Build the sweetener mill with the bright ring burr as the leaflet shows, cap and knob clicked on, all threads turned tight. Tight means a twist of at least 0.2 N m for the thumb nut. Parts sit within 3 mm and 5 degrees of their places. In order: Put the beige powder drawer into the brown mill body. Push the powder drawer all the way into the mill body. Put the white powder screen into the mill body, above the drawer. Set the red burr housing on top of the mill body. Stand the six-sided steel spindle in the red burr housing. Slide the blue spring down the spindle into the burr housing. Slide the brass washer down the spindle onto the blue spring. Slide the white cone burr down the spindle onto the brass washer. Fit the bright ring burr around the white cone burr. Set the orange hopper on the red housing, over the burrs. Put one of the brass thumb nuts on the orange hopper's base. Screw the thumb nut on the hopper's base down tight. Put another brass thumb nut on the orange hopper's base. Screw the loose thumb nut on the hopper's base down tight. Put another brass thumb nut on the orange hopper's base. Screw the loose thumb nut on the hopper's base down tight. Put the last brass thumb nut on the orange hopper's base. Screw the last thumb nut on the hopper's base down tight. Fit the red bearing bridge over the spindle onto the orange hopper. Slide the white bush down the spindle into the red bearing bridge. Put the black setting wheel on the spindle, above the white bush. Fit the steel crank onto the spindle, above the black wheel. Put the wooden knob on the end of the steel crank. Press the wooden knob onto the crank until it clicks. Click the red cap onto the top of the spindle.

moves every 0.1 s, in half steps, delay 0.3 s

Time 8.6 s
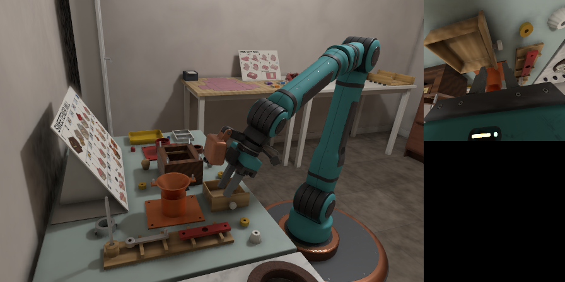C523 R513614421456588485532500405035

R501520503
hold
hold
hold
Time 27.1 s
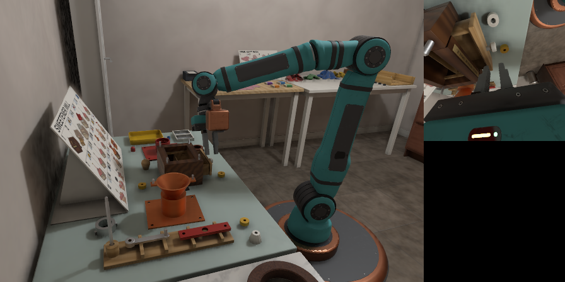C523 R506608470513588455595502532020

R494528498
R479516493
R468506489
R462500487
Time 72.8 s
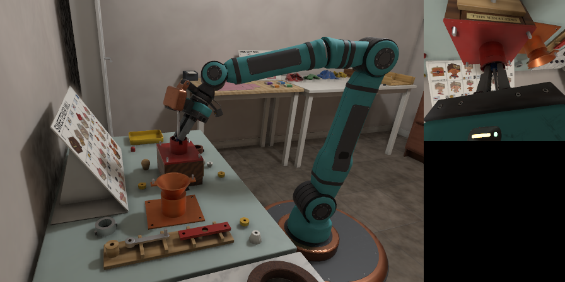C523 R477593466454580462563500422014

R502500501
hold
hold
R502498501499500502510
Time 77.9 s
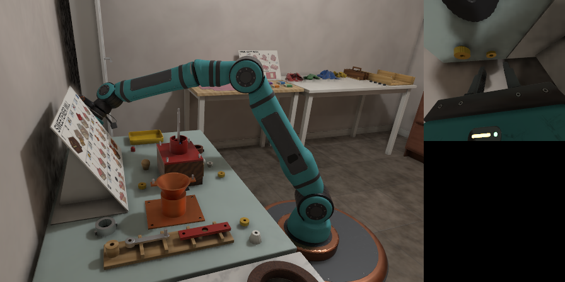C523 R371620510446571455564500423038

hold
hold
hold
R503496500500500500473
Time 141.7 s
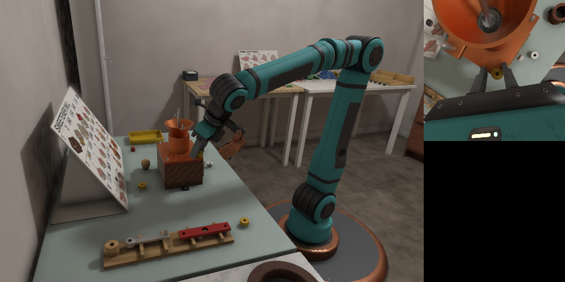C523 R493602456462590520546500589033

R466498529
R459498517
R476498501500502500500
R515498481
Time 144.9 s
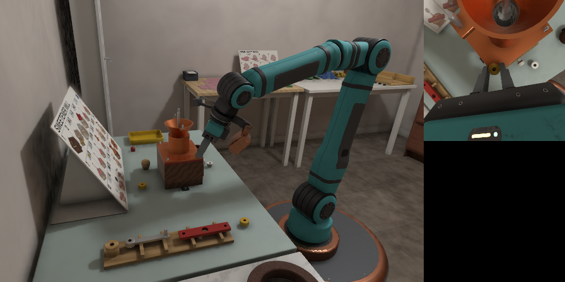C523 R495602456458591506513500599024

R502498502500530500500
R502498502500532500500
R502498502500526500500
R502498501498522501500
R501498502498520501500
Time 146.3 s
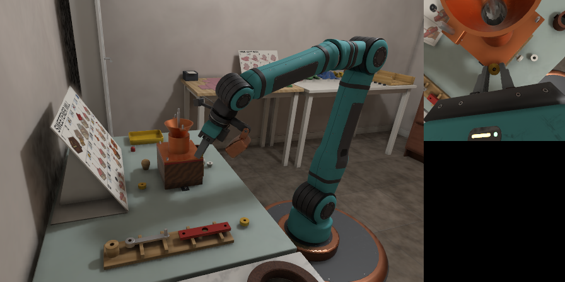C523 R495602456460590514532500595023

hold
R508482497
R517462494
R520444489500502500500
R516440484500506500500
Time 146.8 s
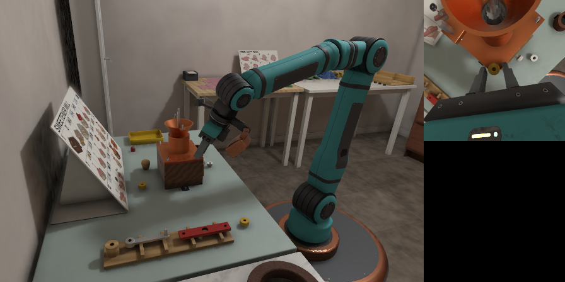C523 R495602456460590514531500595034

R491454472500516500500
R461472454500530500503
R427494442500546500500
R401506438500558500505
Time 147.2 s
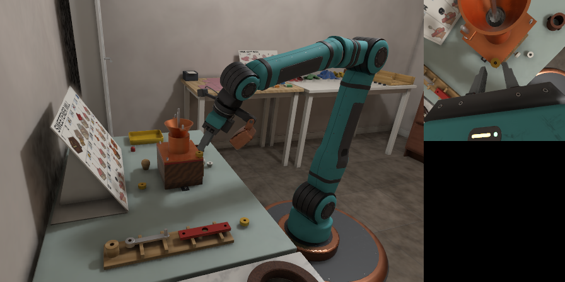C523 R498592454460590514534500594034

R383512449500566500500
R373514464500570500503
R382516485500564500500
R398516504500554503500
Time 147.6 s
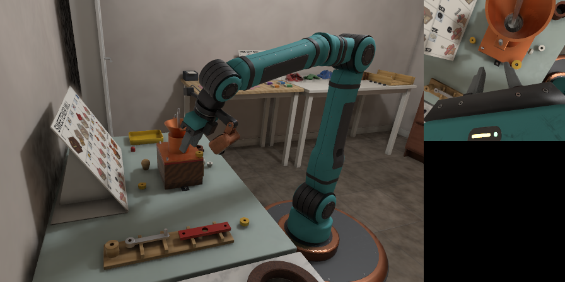C523 R484591443466591525559500581041

R419526518500542503500
R433544520501532503500
R444576521500526500500
R452604518500522500500
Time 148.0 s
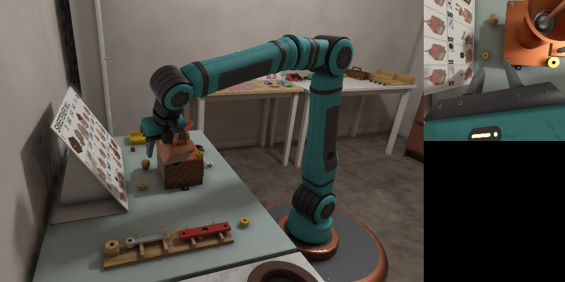C523 R464595441478591536585500553044

R466606515500516500500
R481588509500510500500
R492552503
hold
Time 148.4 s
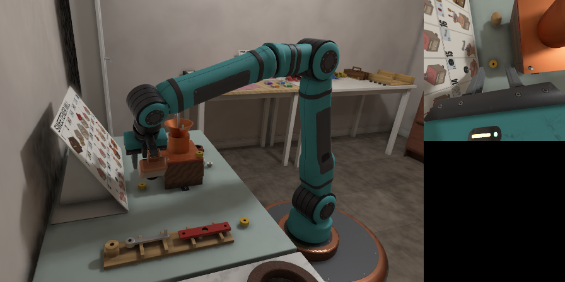C523 R453609444484591539593500538044

hold
hold
hold
hold
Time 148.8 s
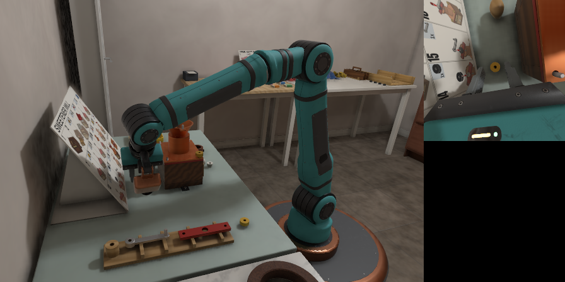C523 R451619445486591540594500535044

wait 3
R501500503
R500514504
R500528506501500503500
R500538504
R501536503
R501522503
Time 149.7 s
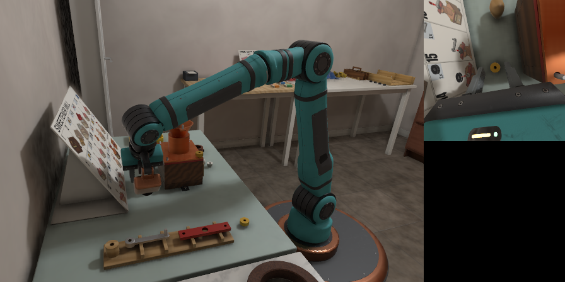C523 R451620445485591540594500535044

hold
R502500501
R502498501500500500470
hold
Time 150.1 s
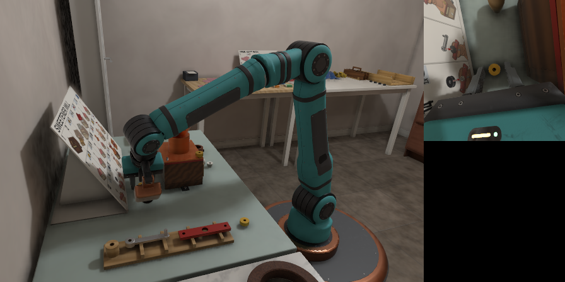C523 R451626446485590540594500535044

hold
hold
hold
hold
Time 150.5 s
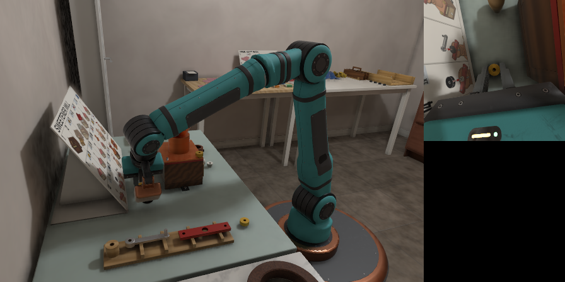C523 R451626446485590540594500535024

R503478499
R506454500
R513418500
R523392502500498500500
R535374504500496500500
R547374505500494500500
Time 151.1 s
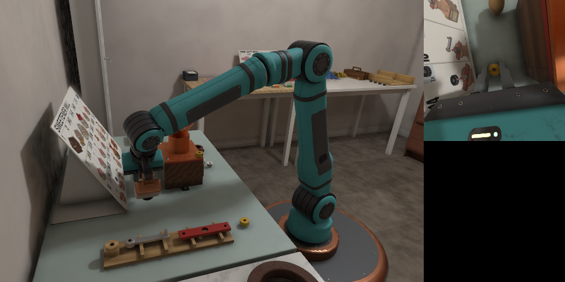C523 R452621446485590540594500535024

R562392507500494500500
R570416509500492500500
R568454509
R556486507500494500500
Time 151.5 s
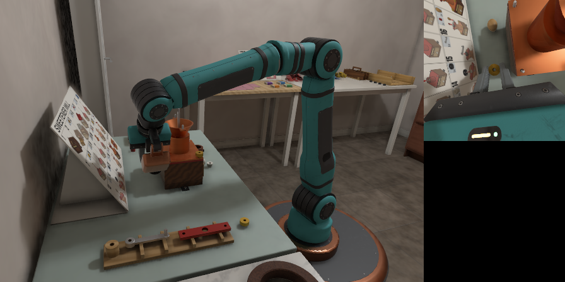C523 R459598446483590539592501538024

R540516504
R525532503
R513526501500498500500
hold
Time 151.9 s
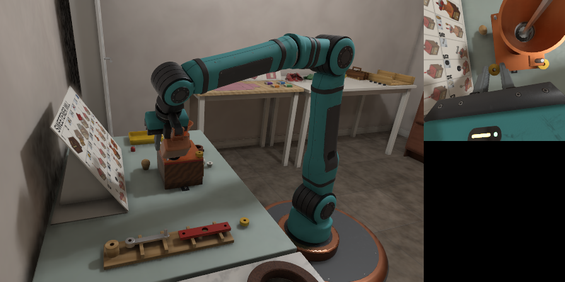C523 R469593448482590539591501542024

hold
hold
hold
hold
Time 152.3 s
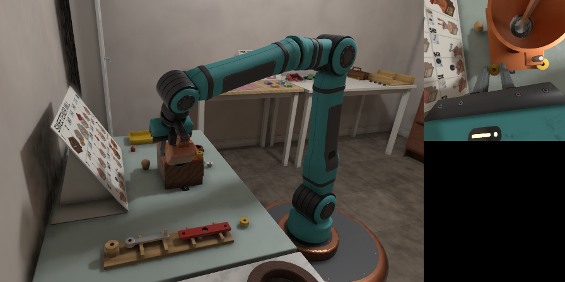C523 R471597448481590539590500543024

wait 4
R501500503
R501504503
R501508503
R501510503
R501512503
R501512503
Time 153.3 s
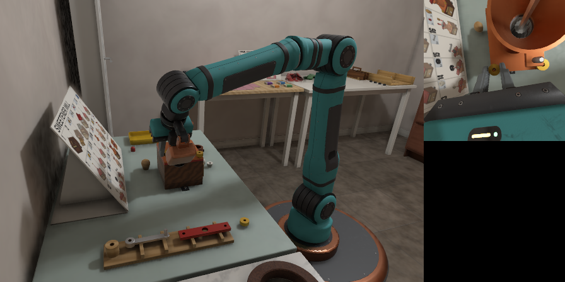C523 R471598448481590539590500543024

R502510501
hold
R502498501
hold
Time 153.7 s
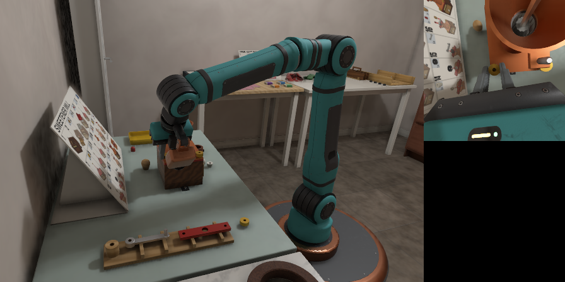C523 R471600448481590539590500543024

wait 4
R502498501500504500500
R502498501500528500500
R504498502500552500500
R504498502500570500500
R504498501500576500500
R504498503500578500500
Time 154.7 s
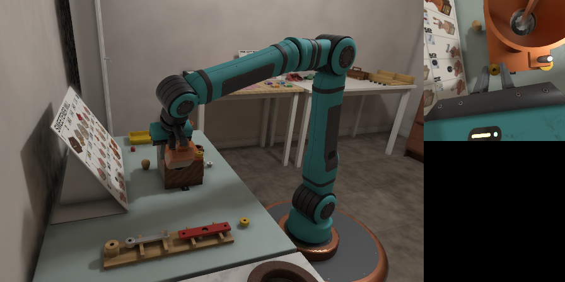C523 R471600448483590539592500538024

R502498502500576502500
R502500502500576502500
R502500502500572502500
R502500501501550502500
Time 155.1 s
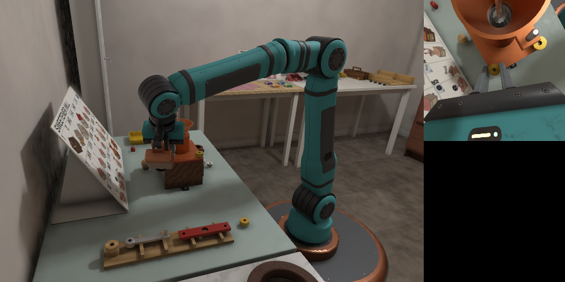C523 R471600448503590543600499494024

R501500502501524502510
R501500502501506502508
hold
hold
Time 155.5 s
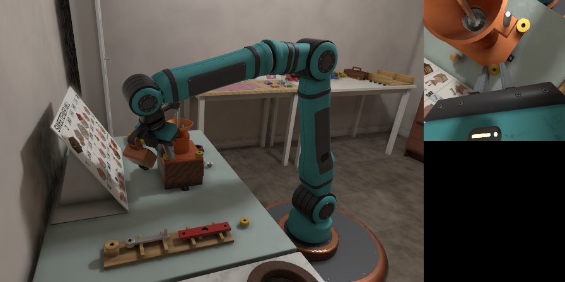C523 R471600448521590537588499453024

R503498501500500500500
R504500511
R504504519
R498502508498500501500
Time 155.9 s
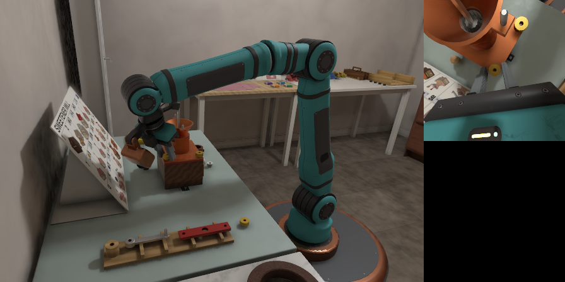C523 R471601448521590537587500450032

R487500489
R478500474
R472500472500500500500
R468500484
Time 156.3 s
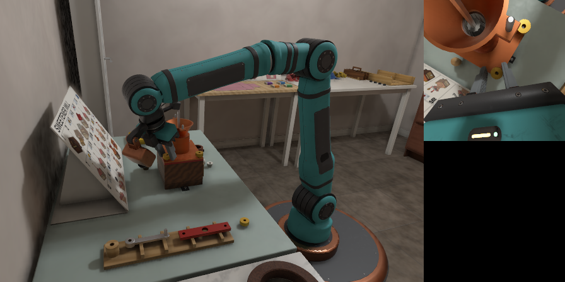C523 R471601450521591537587500450032

R463498500
R463498517
R470498532
R487498538
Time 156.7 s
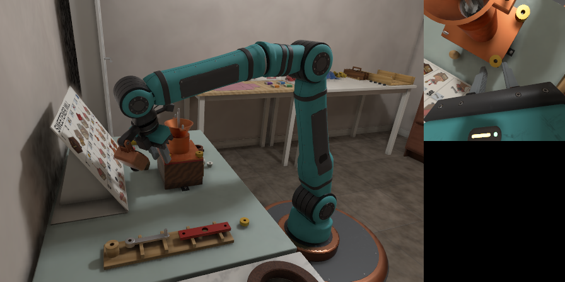C523 R467601445522591536586499450034

R505496541
R517496541
R524496537
R527498531
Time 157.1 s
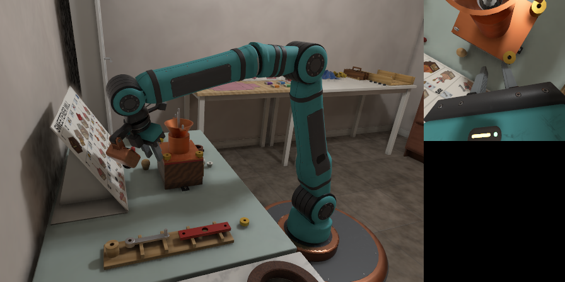C523 R462602449522591536586499450031

R532498523
R537498508
R540496493
R533498477
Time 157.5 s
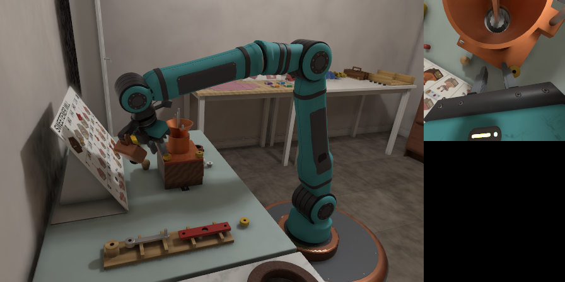C523 R465602456521591536587500450031

R521498469
R504498463
R490498458
R479500459
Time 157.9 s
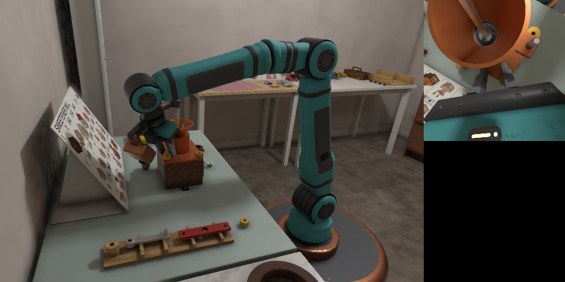C523 R471601455521591537587500450031

R476498465
R473498476
R468498488
R462498506
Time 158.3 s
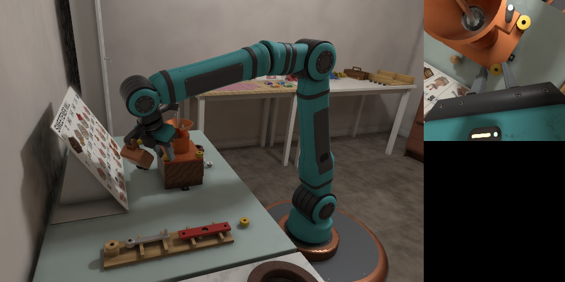C523 R470602448522590537587499450033

R464498521
R476498535
R493496539
R508496542
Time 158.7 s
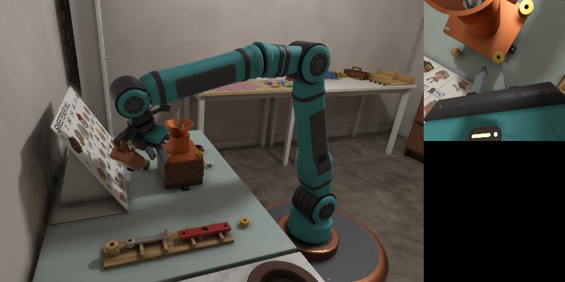C523 R464602445522591536586499450032

R520496539
R526496536
R527498531
R533496518
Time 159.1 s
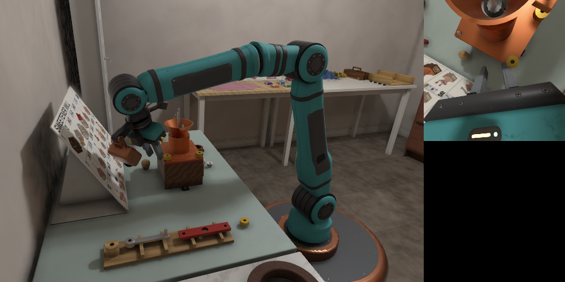C523 R463602452521591536586500450032

R539496503
R536496486
R530498476
R516498468
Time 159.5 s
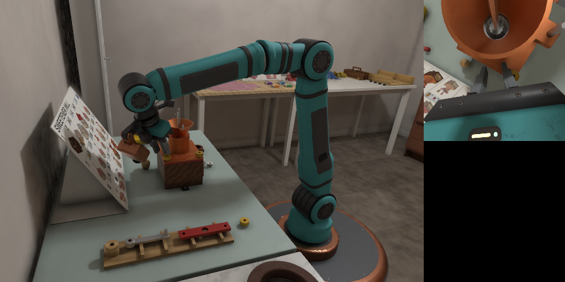C523 R468602457521591536587500450031

R500500461
R487500457
R479500459
R491498468
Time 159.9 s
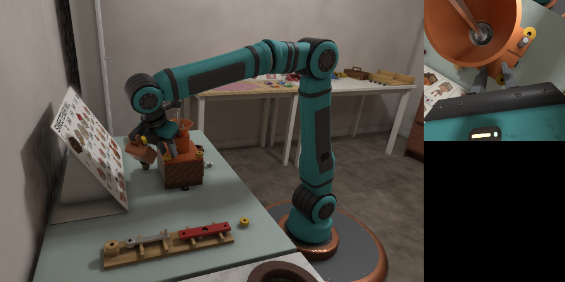C523 R472601454521590537587500451033

R506498478498500501495
R523498508
R533496537
R520496544
